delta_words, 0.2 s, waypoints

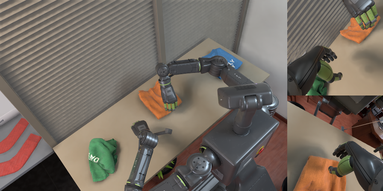R 14 1221 859, -8 99 12, 34 14 -93, 40, tips 15 20 124, 21 74 125, 4 77 125, -12 76 122, -27 78 109. L -137 1176 653, -12 98 14, 32 17 -93, 51, tips 15 -14 124, 21 -80 125, 4 -80 126, -13 -80 122, -28 -82 109. Base. Camera 1290, -9 79 60, 99 12 0

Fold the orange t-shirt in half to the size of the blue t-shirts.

R left 2 down 3 near 1 tipaway 1 ccw 8 open 1t499499500i500500500m500498500r500499500l500500500 L right 0 open 1t500500500i500500500m500500500r500501500l500500500
